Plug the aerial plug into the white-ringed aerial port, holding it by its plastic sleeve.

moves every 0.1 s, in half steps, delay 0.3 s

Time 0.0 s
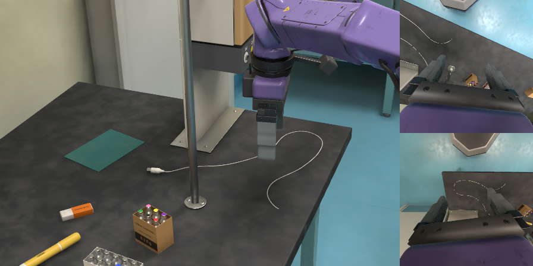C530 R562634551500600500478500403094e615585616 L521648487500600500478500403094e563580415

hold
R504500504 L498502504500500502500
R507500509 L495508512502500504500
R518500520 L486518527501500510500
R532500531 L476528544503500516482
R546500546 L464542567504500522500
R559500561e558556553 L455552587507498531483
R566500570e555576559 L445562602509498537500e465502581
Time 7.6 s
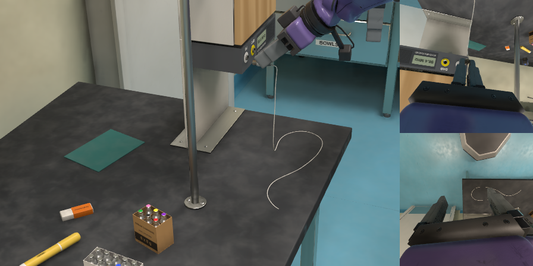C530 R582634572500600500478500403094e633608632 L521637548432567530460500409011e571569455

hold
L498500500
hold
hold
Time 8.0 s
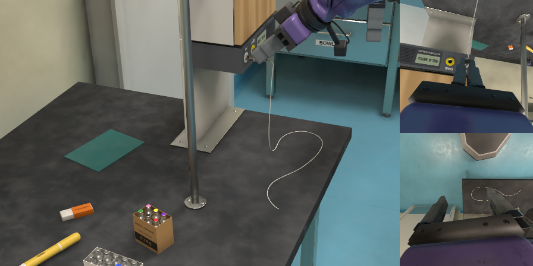C530 R582634572500600500478500403094e633608632 L520636552432567530459500409011e570570458

L498500500
L496500500500498500500
L494500501
L492500503
L490500505
L486498505
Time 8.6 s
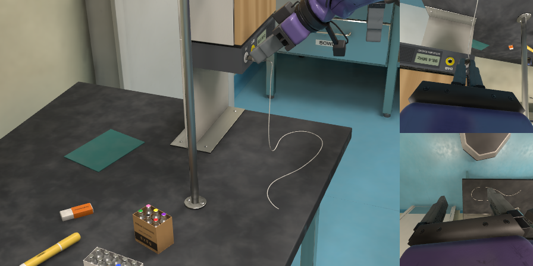C530 R582634572500600500478500403094e633608632 L520636552432567530459500409011e570570458

L484500505
L481500506
L477500508
L477500508
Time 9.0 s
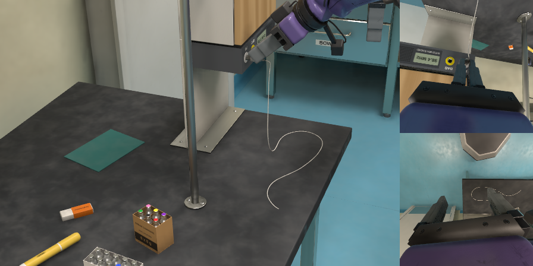C530 R583634572500600500478500403094e633608632 L519636553432567529460500408011e569571459

L477500508
hold
L492500501
L496500500
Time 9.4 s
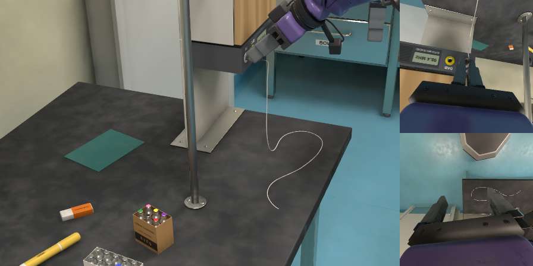C530 R583633572500600500478500403094e633608632 L518636553433568529460500408011e568572459

L500500498
L502500496
L504500496
hold
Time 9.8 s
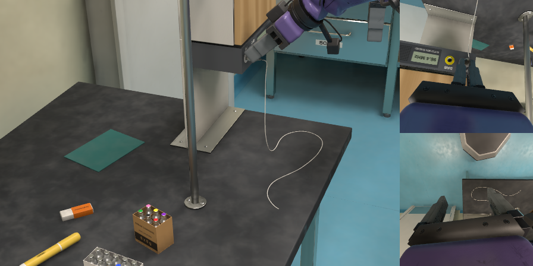C530 R583634572500600500478500403094e633608632 L517636553433568529460500408011e568572460

hold
hold
L502500496498500498525
hold
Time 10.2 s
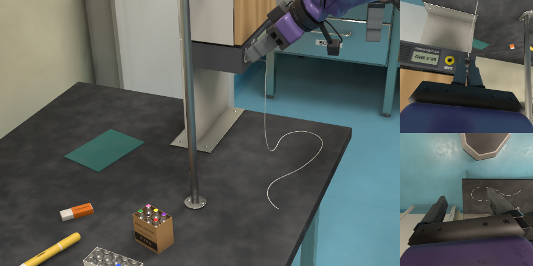C530 R582634572500600500478500403094e633608632 L517636553432567530460500408011e569571459

L502498498
L500498500500500500500
L502498500500500500504
L510498497
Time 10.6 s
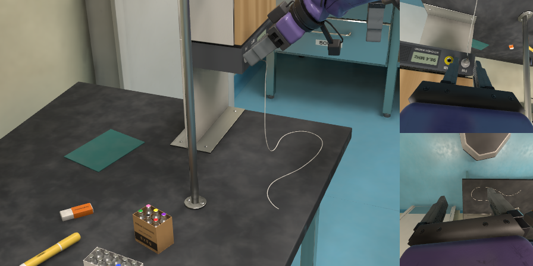C530 R582634572500600500478500403094e633608632 L517637553432568529460500408036e569571459

L521496490500500500510e507492491
L542492481e518484481
L558488473500500500508e524480472
L569486468e523482466
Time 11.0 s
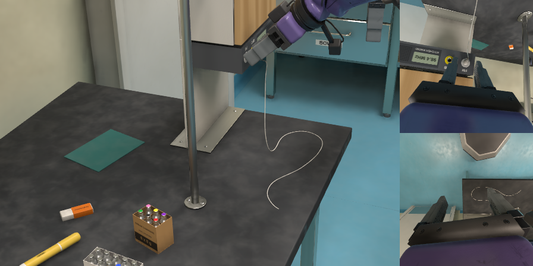C530 R582634572500600500478500403094e633608632 L518636553432568529460500408050e569571459

L567482469e511488463
L552484474e499496468
L536488483e492500477
L519494492e493502487
